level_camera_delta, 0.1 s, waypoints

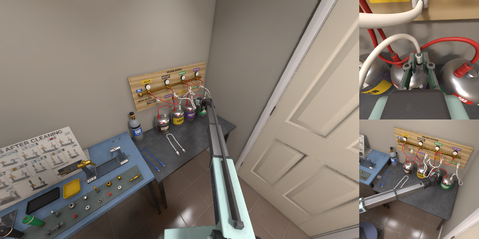R 141 640 1141, -58 32 75, 79 -1 62, 15. Head -4 38. Camera 865, 0 62 79, 100 0 0

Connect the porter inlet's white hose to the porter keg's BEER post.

R500514501499500499485 E499500
